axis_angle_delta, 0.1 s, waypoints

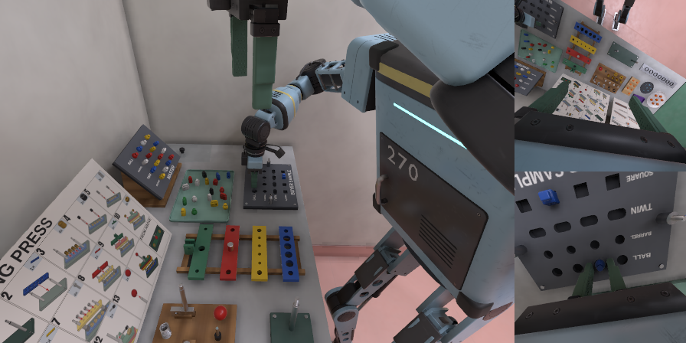R 314 -433 27, 1 0 -100, 23 97 0, 25. L 432 -13 523, 0 0 -100, 0 100 0, 110. Base. Camera 511 327 632, -21 -78 -58, -97 25 2

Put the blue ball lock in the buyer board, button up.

right position: 0.0 0.0 0.7; rotation: 0.33 0.57 0.75 0.8
left position: 0.0 0.0 0.0; rotation: 0.01 0.99 -0.17 0.2
base: 0.1 -0.1 0.0
